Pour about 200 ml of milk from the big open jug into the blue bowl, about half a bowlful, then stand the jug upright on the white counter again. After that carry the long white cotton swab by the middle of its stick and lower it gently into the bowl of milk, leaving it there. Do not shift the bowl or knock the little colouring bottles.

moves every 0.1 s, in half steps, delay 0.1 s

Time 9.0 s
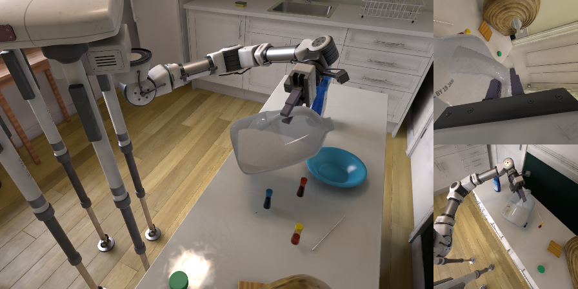C539 R540594391447540425474408470018e512599497

R543534528504490532500
R537534526502492527500
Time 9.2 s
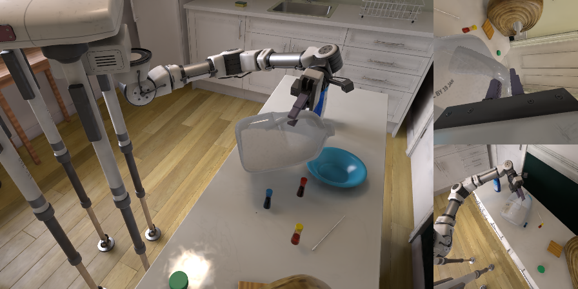C539 R545599394445535424486407467018e513602497

R525524519500494522500
R513514510500496515500
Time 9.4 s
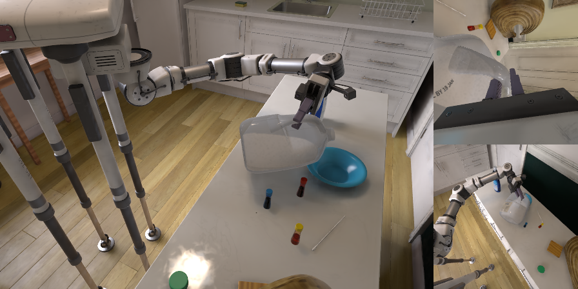C539 R549603397444531423495406466018e513605497

R505502504501498509500
hold
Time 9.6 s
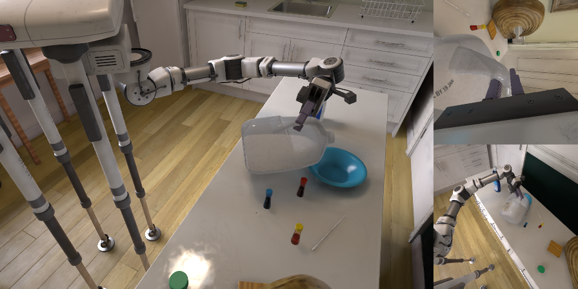C539 R550605397444529422499406466018e513607497

hold
hold
